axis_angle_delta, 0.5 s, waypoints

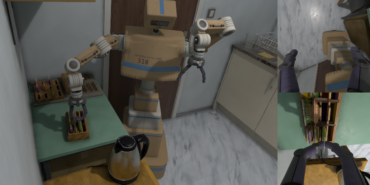R 522 -403 120, 9 6 -99, -33 94 3, 0, tips 0 -5 145, 0 8 145. L 352 209 339, 0 0 -100, 0 -100 0, 126, tips 0 75 146, 0 -74 147. Base. Camera 1469 -153 937, -84 5 -54, 0 99 10

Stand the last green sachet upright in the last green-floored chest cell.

right position: 0.1 0.0 -3.3; rotation: 0.72 0.43 0.55 0.1; thumb: 0.0 2.0 -1.1; index: 0.0 -3.2 -2.0
left position: 0.0 0.0 0.0
base: 0.0 0.1 0.0
